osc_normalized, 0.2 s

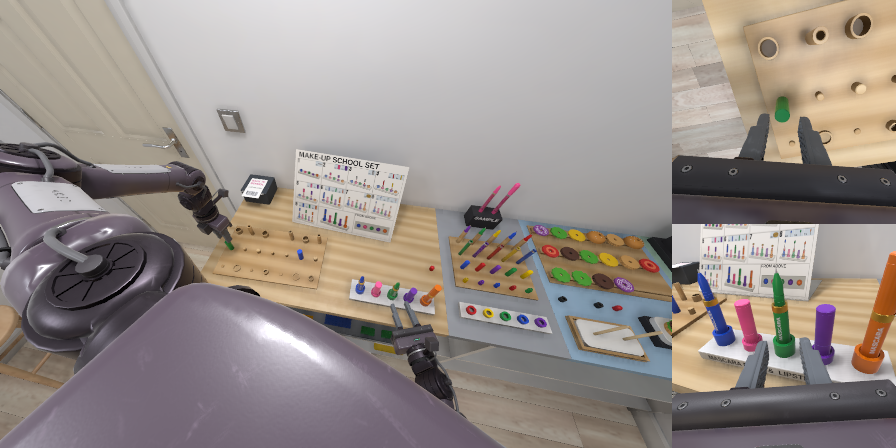R 400 -4 65, 71 67 -22, 68 -73 0, 34. L 268 635 90, 0 -1 -100, 13 -99 1, 32. Base. Head 34 53. Camera 115 45 769, 50 33 -80, 55 -83 0

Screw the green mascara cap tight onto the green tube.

[0.000, 0.000, 0.000, 0.000, 0.000, 0.000, 0.39, -0.008, 0.023, -0.028, -0.006, 0.003, 0.090, 0.43, 0.000, 0.000, 0.000, 0.000, 0.000]
